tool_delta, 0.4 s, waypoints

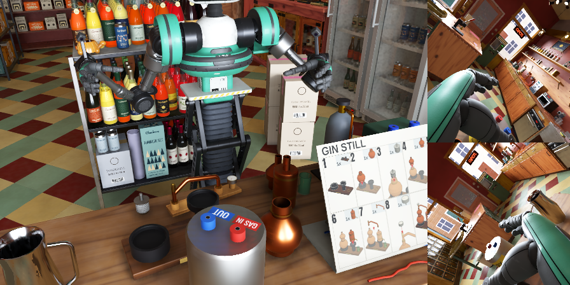R -346 329 1112, 90 3 -43, -43 5 -90, 96, tips 15 -12 123, 21 106 124, 4 106 125, -13 107 122, -28 104 102. L 246 316 1014, -80 7 -59, -58 12 80, 96, tips 15 12 123, 21 -106 124, 4 -106 125, -13 -107 122, -28 -104 102. Base. Camera 811, -1 46 89, 100 3 0

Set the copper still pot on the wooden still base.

R502498500500500500500 L500501499500500500500 B535482497
